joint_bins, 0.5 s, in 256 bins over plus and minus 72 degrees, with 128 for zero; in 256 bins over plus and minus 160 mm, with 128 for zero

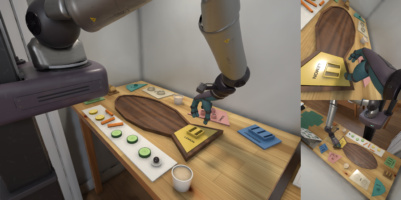R joints 66 77 46 85 -18 46 -102, 482 -178 69, -1 0 -100, 31 95 0, 47, tips 15 17 125, 24 79 126, 6 78 126, -10 40 66, -21 39 59. Torso joints 873. Base. Camera -48 -497 413, 58 70 -40, 76 -65 -2

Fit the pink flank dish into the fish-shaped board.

103 122 116 121 146 88 177 76 128 131 128 128 125 128 128 125 127 128 128 127 128 128 128 128 128 128 128
